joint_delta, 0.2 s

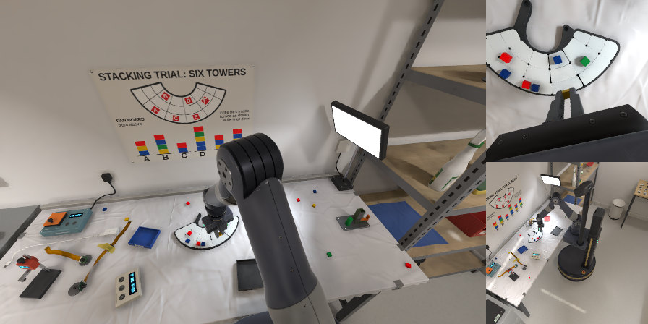R joints -24 45 93 0 41 -3, 463 178 56, 1 1 -100, 44 -90 0, 14. Torso joints 470. Base. Head -8 38. Camera 27 142 758, 78 -11 -62, -14 -99 0

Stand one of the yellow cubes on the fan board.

R499525500500475501486 B500500500
